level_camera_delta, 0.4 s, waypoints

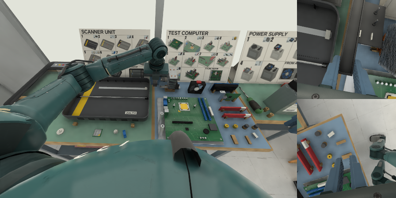R 446 314 152, 0 100 0, -18 0 -98, 13. L 36 400 453, 1 98 21, 100 0 -6, 24. Base. Head 14 50. Camera 495, 0 77 64, 100 0 0

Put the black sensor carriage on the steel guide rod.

R500500500500500500500 L499496501500500500476 B500500500 E500499
